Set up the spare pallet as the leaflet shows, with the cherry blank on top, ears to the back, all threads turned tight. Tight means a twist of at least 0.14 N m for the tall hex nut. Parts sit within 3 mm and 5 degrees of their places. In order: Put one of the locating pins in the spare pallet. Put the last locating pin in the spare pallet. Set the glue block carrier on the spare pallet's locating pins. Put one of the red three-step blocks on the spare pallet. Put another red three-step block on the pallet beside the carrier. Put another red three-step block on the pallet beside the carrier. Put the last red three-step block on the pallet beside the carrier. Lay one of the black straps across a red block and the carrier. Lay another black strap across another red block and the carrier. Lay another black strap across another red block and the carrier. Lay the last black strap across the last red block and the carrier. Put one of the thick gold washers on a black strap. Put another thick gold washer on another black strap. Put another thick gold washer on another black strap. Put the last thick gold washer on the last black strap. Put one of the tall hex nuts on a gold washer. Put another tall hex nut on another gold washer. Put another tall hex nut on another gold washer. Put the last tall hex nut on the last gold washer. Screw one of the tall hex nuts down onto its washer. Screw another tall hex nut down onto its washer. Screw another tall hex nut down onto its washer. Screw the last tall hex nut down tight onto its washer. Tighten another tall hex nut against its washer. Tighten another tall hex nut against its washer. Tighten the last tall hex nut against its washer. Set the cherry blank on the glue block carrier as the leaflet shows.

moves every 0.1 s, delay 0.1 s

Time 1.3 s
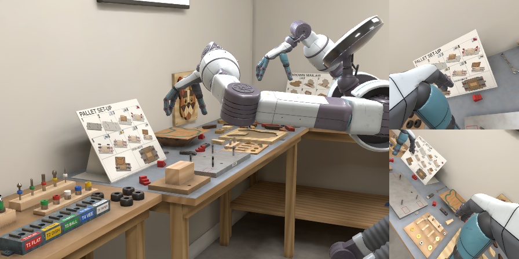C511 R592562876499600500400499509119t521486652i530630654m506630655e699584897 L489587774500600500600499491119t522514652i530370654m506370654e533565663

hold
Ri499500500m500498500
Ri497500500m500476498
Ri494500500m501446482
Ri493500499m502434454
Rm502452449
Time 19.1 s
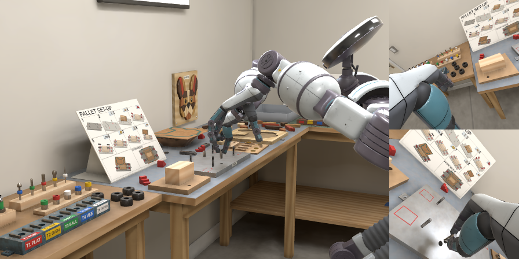C511 R524628778503598520410494544000t521544653i524572655m509555580e577556866 L531591660500600500600500491119t522514652i530370654m506370654e614575564

hold
hold
hold
R500502500500500501500
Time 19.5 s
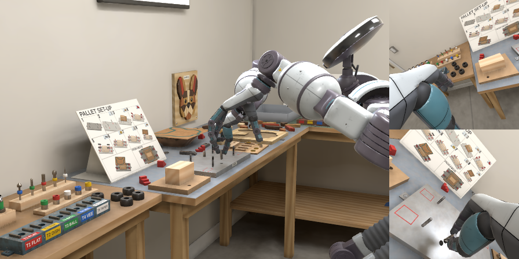C511 R524628778503598519410494544000t521544653i524572655m509555580e577557866 L531591660500600500600500491119t522514652i530370654m506370654e614575564

R501504500
R501506500500500501500
R500506500
R500506500
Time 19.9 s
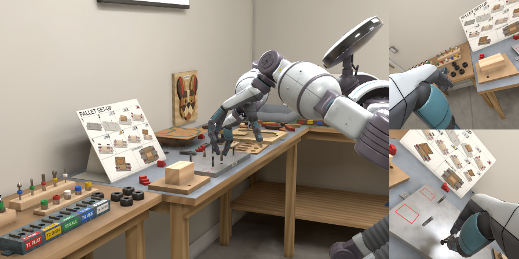C511 R524630778502598519410493544000t521544653i524572655m509555580e577557866 L531591660500600500600500491119t522514652i530370654m506370654e614575564

R500506500
R500505500
R500504500
R500502500
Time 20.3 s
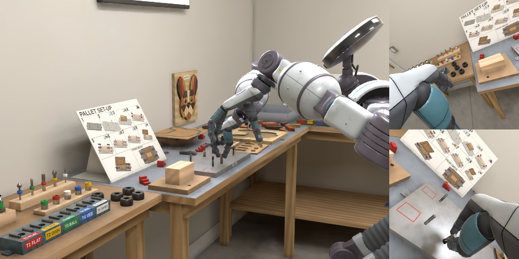C511 R524632778502598519410493544000t521544653i524572655m509555580e577558866 L531591660500600500600500491119t522514652i530370654m506370654e614575564

R500502500
R500502500
R500502500
R500503500
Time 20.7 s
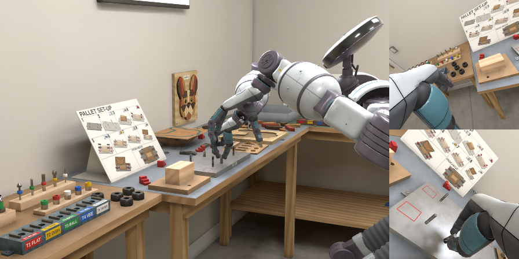C511 R524633778502598519410493544000t521544653i524572655m509555580e577559866 L531591660500600500600500491119t522514652i530370654m506370654e614575564

R500505500
R500506500
R500505500
R500504500
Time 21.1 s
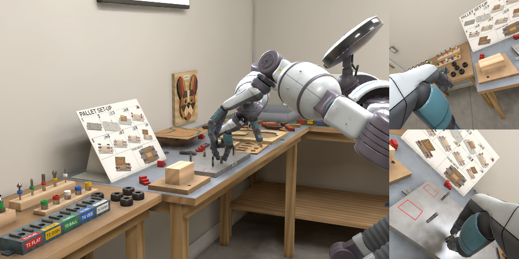C511 R524635778502598519410493544000t521544653i524572655m509555580e576560866 L531591660500600500600500491119t522514652i530370654m506370654e614575564

R500503500
R500502500
hold
hold
hold
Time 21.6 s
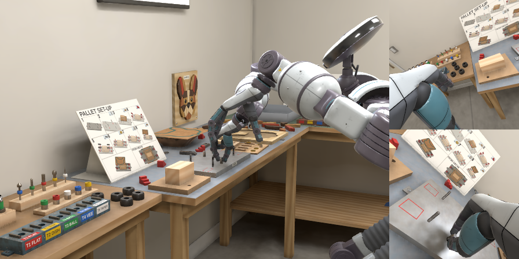C511 R524636778502598519410493544000t521544653i524572655m509555580e576560866 L531591660500600500600500491119t522514652i530370654m506370654e614575564

hold
Le502495499
Re500505501
Le503491500
Le503491500
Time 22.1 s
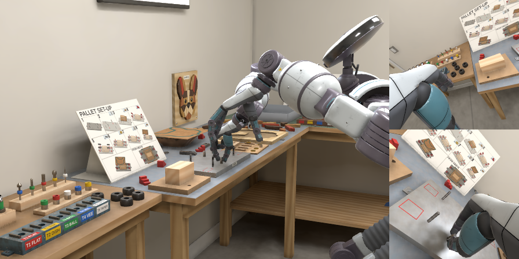C511 R524636778502598519410493544000t521544653i524572655m509555580e576560866 L531591660500600500600500491119t522514652i530370654m506370654e614574564

hold
hold
hold
L500500500499500500500
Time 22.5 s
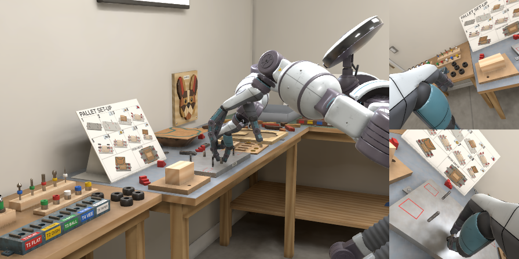C511 R524636778502598519410493544000t521544653i524572655m509555580e576561866 L531591660500600500600500491119t522514652i530370654m506370654e614574564

Rt502507499 Le506487498
Le510481498
hold
hold
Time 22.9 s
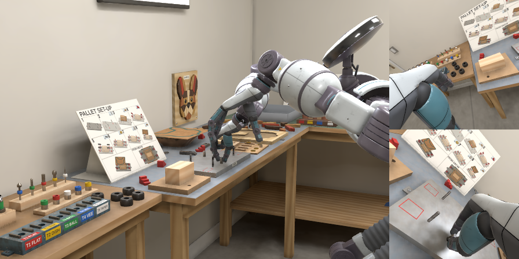C511 R524636778502598519410493544000t521544654i524572655m509555580e576561866 L531591660500600499600500491119t522514652i530370654m506370654e615571564

L500500499
hold
hold
hold
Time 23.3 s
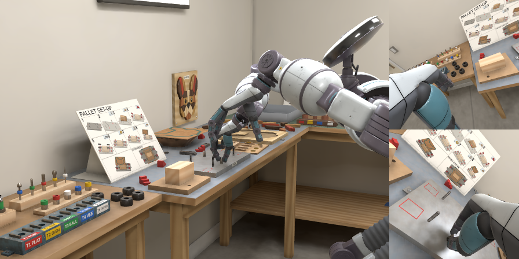C511 R524636778502598519410493544000t521544654i524572655m509555580e576561866 L531591660500600500600500491119t522514652i530370654m506370654e616569564

Li501500500
Li502500500m501500500
Li503500500m503500500
hold
